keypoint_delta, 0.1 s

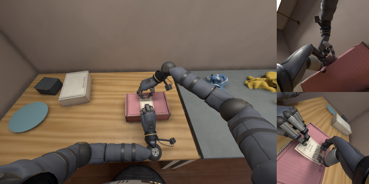R 47 540 416, 1 100 0, -100 1 -7, 27, tips 15 28 123, 23 70 124, 6 69 124, -10 40 64, -21 39 58. L 51 538 332, -17 39 90, 0 92 -40, 0, tips 14 -41 123, 24 -52 125, 6 -51 124, -10 -43 56, -22 -42 51. Base. Head 3 50. Camera 640, 0 77 64, 100 0 0

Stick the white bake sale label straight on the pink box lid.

R501501482510501500490500499t500492501i500503501m500504501r500500502l500500501 L500500499499503499499495503t499488495i498506497m500508496r500501500l500500500 B500500500
